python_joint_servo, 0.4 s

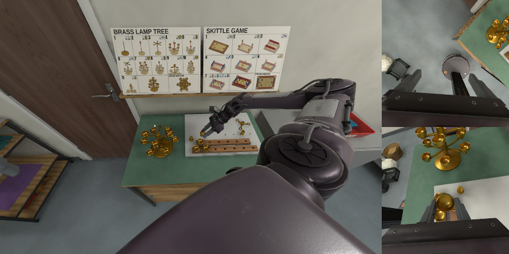R joints 75 88 -109 91 -34 35 48, 423 -401 146, 28 60 -75, 81 -57 -16, 40. L joints 161 38 -136 111 -81 49 144, 415 231 503, 0 0 -100, 0 -100 0, 110. Torso joints 846. Base. Head -39 50. Camera 114 -50 753, 50 -40 -77, -62 -78 0
right.servo_j([1.311, 1.534, -1.906, 1.593, -0.587, 0.604, 0.845])
right.gripper.move(0.040)
left.servo_j([2.817, 0.662, -2.378, 1.930, -1.414, 0.864, 2.509])
left.gripper.move(0.110)
torso.move(0.846)
base.move(0.000, 0.000, 0.000)
head.move(-0.674, 0.872)

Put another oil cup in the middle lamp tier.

right.servo_j([1.374, 1.574, -1.808, 1.841, -0.697, 0.296, 1.259])
right.gripper.move(0.030)
left.servo_j([2.817, 0.661, -2.377, 1.930, -1.414, 0.864, 2.510])
